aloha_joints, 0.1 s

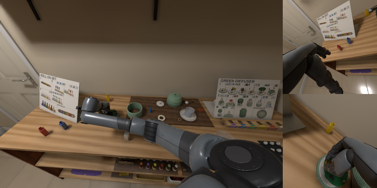R joints 52 6 -50 65 7 -90 86, 667 8 61, 0 2 -100, 85 -53 -1, 9, tips 16 33 123, 25 59 124, 6 58 124, -14 42 57. L joints -6 57 37 135 66 -99 20, 427 428 292, -1 1 -100, -100 0 1, 96, tips 17 13 122, 29 -106 123, 6 -107 125, -18 -107 121. Torso joints 705. Base. Head -25 38. Camera 128 -37 612, 71 -33 -62, -43 -90 0
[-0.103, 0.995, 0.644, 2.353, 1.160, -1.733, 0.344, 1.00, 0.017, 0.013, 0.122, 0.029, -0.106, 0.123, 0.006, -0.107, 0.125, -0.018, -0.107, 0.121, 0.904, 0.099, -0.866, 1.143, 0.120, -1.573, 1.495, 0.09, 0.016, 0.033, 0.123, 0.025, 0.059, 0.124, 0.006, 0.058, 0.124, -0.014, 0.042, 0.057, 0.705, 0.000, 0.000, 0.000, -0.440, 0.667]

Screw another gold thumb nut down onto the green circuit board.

[-0.101, 0.997, 0.645, 2.352, 1.163, -1.735, 0.346, 1.00, 0.017, 0.013, 0.122, 0.029, -0.106, 0.123, 0.006, -0.107, 0.125, -0.018, -0.107, 0.121, 1.025, -0.040, -0.846, 0.872, 0.134, -1.713, 1.782, 0.00, 0.018, 0.044, 0.119, 0.025, 0.053, 0.122, 0.006, 0.051, 0.122, -0.013, 0.042, 0.057, 0.704, 0.000, 0.000, 0.000, -0.438, 0.667]
